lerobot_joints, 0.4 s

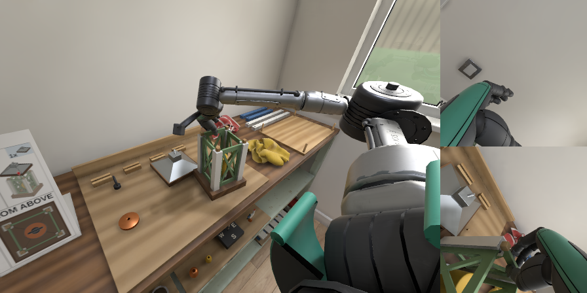R joints 132 76 -124 116 50 -83 39, 491 -429 201, -9 -55 -83, 99 -14 -2, 0, tips 16 43 122, 22 59 123, 4 58 122, -10 40 66, -22 39 60. L joints 35 46 26 113 96 -66 69, 465 295 500, 22 -97 2, -97 -22 -8, 96, tips 15 12 123, 21 -106 124, 4 -106 125, -13 -107 122, -28 -104 102. Torso joints 265. Base. Head -44 30. Camera 111 -63 498, 57 -60 -56, -69 -72 7
{"right_j1.pos": 131.5, "right_j2.pos": 75.6, "right_j3.pos": -124.3, "right_j4.pos": 116.3, "right_j5.pos": 50.1, "right_j6.pos": -82.7, "right_j7.pos": 38.7, "right_grip.pos": 0, "right_thumb_x.pos": 16.2, "right_thumb_y.pos": 43.3, "right_thumb_z.pos": 122.2, "right_index_x.pos": 21.5, "right_index_y.pos": 58.9, "right_index_z.pos": 122.7, "right_middle_x.pos": 3.6, "right_middle_y.pos": 58.1, "right_middle_z.pos": 121.6, "right_ring_x.pos": -10.0, "right_ring_y.pos": 40.1, "right_ring_z.pos": 66.5, "right_little_x.pos": -21.5, "right_little_y.pos": 39.0, "right_little_z.pos": 60.1, "left_j1.pos": 34.6, "left_j2.pos": 46.4, "left_j3.pos": 25.9, "left_j4.pos": 113.3, "left_j5.pos": 96.2, "left_j6.pos": -65.7, "left_j7.pos": 68.5, "left_grip.pos": 100, "left_thumb_x.pos": 15.1, "left_thumb_y.pos": 12.0, "left_thumb_z.pos": 123.1, "left_index_x.pos": 21.1, "left_index_y.pos": -105.6, "left_index_z.pos": 124.2, "left_middle_x.pos": 4.0, "left_middle_y.pos": -106.2, "left_middle_z.pos": 125.3, "left_ring_x.pos": -12.6, "left_ring_y.pos": -106.9, "left_ring_z.pos": 121.5, "left_little_x.pos": -28.1, "left_little_y.pos": -104.4, "left_little_z.pos": 102.2, "t1.pos": 265.1, "forward.pos": 0.0, "left.pos": 0.0, "turn_left.pos": 0.0, "pan.pos": -43.8, "tilt.pos": 29.7}

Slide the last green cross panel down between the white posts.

{"right_j1.pos": 130.1, "right_j2.pos": 75.6, "right_j3.pos": -124.7, "right_j4.pos": 116.7, "right_j5.pos": 48.3, "right_j6.pos": -81.9, "right_j7.pos": 40.2, "right_grip.pos": 0, "right_thumb_x.pos": 16.7, "right_thumb_y.pos": 59.1, "right_thumb_z.pos": 114.9, "right_index_x.pos": 21.0, "right_index_y.pos": 50.9, "right_index_z.pos": 119.6, "right_middle_x.pos": 4.2, "right_middle_y.pos": 51.5, "right_middle_z.pos": 118.4, "right_ring_x.pos": -10.1, "right_ring_y.pos": 40.4, "right_ring_z.pos": 65.9, "right_little_x.pos": -20.9, "right_little_y.pos": 38.7, "right_little_z.pos": 59.8, "left_j1.pos": 34.7, "left_j2.pos": 46.4, "left_j3.pos": 25.8, "left_j4.pos": 113.2, "left_j5.pos": 96.1, "left_j6.pos": -65.6, "left_j7.pos": 68.5, "left_grip.pos": 100, "left_thumb_x.pos": 15.0, "left_thumb_y.pos": 12.0, "left_thumb_z.pos": 123.1, "left_index_x.pos": 21.1, "left_index_y.pos": -105.6, "left_index_z.pos": 124.2, "left_middle_x.pos": 4.0, "left_middle_y.pos": -106.2, "left_middle_z.pos": 125.3, "left_ring_x.pos": -12.6, "left_ring_y.pos": -106.9, "left_ring_z.pos": 121.5, "left_little_x.pos": -28.1, "left_little_y.pos": -104.4, "left_little_z.pos": 102.2, "t1.pos": 265.1, "forward.pos": 0.0, "left.pos": -0.1, "turn_left.pos": 0.0, "pan.pos": -43.7, "tilt.pos": 29.7}
